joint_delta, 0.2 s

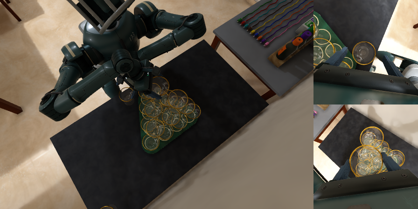R joints 120 31 -77 102 -74 80 30, 426 -8 381, 38 43 -82, 76 -66 0, 87. L joints 120 10 -100 126 -83 49 37, 253 -99 163, 6 -43 -90, -99 -16 1, 104. Torso joints 258. Base. Camera 665 -207 1044, -26 21 -94, 61 79 1

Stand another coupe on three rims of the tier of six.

R492515478535488471513496 B500500500
